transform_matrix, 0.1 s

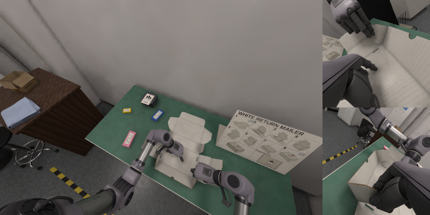R 350 -131 924, 0 5 -100, -2 100 5, 1, tips 15 37 124, 21 53 126, 5 52 124, -12 43 55, -28 40 51. L 415 17 863, 0 -1 -100, 0 100 -1, 71, tips 15 13 122, 26 -104 125, 5 -43 74, -11 -40 66, -27 -37 60. Base. Camera 226 32 1649, 52 25 -81, 44 -90 0
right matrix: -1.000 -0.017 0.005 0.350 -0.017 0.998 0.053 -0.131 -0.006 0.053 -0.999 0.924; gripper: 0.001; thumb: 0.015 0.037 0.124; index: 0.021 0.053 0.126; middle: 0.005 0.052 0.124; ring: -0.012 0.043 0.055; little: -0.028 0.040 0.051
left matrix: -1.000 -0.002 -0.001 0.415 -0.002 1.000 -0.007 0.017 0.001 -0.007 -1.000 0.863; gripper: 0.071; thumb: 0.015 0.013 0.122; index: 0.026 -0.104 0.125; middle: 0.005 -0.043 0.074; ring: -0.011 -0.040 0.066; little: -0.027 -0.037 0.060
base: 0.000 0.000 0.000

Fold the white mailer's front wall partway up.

right matrix: -1.000 -0.017 0.001 0.349 -0.017 0.998 0.053 -0.131 -0.002 0.053 -0.999 0.923; gripper: 0.002; thumb: 0.015 0.036 0.123; index: 0.021 0.054 0.126; middle: 0.005 0.054 0.124; ring: -0.012 0.042 0.056; little: -0.027 0.039 0.052
left matrix: -1.000 -0.005 -0.001 0.412 -0.005 1.000 0.020 0.020 0.001 0.020 -1.000 0.851; gripper: 0.056; thumb: 0.016 0.007 0.123; index: 0.024 -0.091 0.128; middle: 0.005 -0.043 0.075
